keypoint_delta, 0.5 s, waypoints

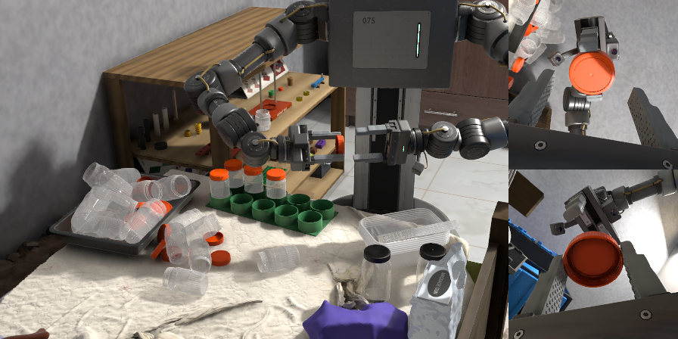R 179 656 1461, 100 2 3, -2 -57 82, 55. L 235 655 1461, -100 0 -4, 1 -96 -27, 76. Base. Camera 923, -2 44 90, 100 5 0

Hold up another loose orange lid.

R505501499501490509499502494 L493500500 B500500500
